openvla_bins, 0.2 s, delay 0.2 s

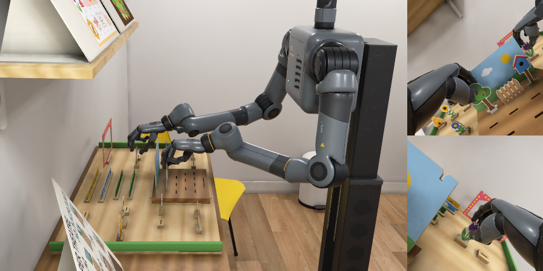R -248 55 1798, -42 88 23, -90 -37 -25, 21, tips 17 36 123, 26 74 124, 6 73 124, -12 33 67. L -108 100 1555, -52 81 28, 86 50 13, 0, tips 21 -57 114, 25 -68 125, 6 -65 128, -12 -33 68. Base. Camera 704, 3 -95 -31

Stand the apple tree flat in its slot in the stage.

128 129 128 128 128 128 56 128 128 128 128 128 128 128 128 128 128 128 128 129 131 129 128 128 128 0 128 128 128 128 128 128 128 128 128 128 128 128 128 128 128
